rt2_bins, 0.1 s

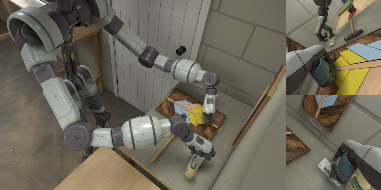R 856 -110 904, 16 0 -99, 99 6 16, 3, tips 24 41 133, 27 75 136, 9 54 92. L 822 139 885, 23 -8 -97, -26 95 -14, 0, tips 24 -48 133, 28 -66 135, 9 -54 83. Base. Camera 804 -719 1897, -30 62 -73, 89 46 3

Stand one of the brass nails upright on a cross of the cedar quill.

0 128 128 128 128 128 128 248 128 128 128 128 128 128 128 128 128 128 128 129 128 128 128 254 128 128 128 128 128 128 128 127 127 128 128 128
